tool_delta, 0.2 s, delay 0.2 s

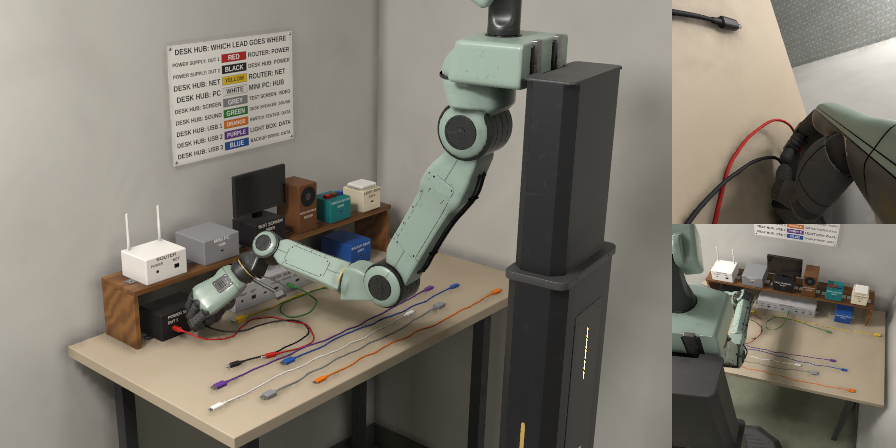R -329 958 2082, -43 82 38, -68 -2 -73, 0, tips 23 45 129, 25 65 131, 8 51 85, -14 48 75. Base. Camera 1760, 0 32 95, 100 0 0

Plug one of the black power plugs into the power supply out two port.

R491499501500500500500t501510495i502491494m500500494r500501496 B500500500
